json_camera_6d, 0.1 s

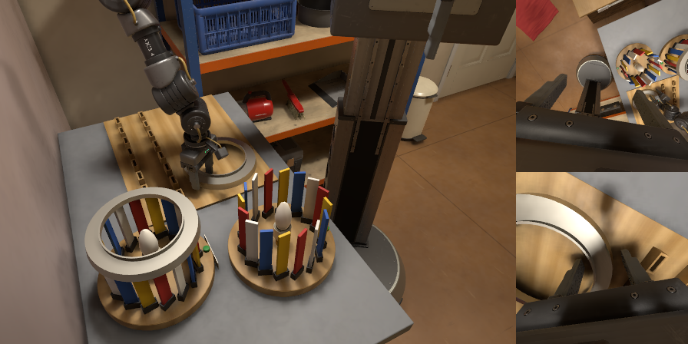R -156 15 1051, -1 73 68, -43 61 -66, 62. L 288 -157 483, 0 73 68, -99 -10 10, 110. Base. Camera 759, 0 -73 -68
{"right": {"position": [-0.156, 0.015, 1.051], "rotation": [0.903, 0.296, -0.310, -0.429, 0.614, -0.662], "gripper": 0.062}, "left": {"position": [0.288, -0.157, 0.483], "rotation": [-0.141, 0.674, -0.725, -0.990, -0.097, 0.102], "gripper": 0.110}, "base": [0.000, 0.000, 0.000]}

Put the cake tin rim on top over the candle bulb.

{"right": {"position": [-0.156, 0.015, 1.051], "rotation": [0.903, 0.296, -0.310, -0.429, 0.614, -0.663], "gripper": 0.024}, "left": {"position": [0.288, -0.157, 0.483], "rotation": [-0.141, 0.674, -0.725, -0.990, -0.097, 0.102], "gripper": 0.110}, "base": [0.000, 0.000, 0.000]}
